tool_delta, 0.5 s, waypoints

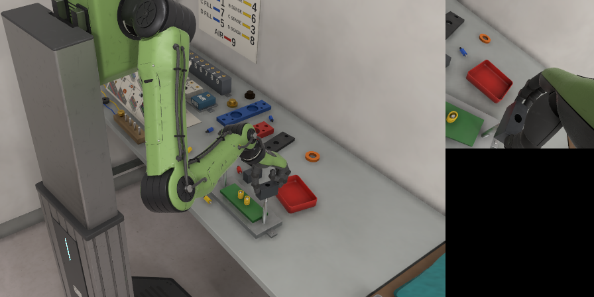R 144 921 1061, 3 100 -7, 87 1 49, 52, tips 15 13 125, 24 80 126, 6 80 125, -10 43 56. Base. Camera 1085, 1 60 80, 100 -2 0

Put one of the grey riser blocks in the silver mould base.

R507502556500501496485t501529494i499486498m500486496r500499500 B500500500
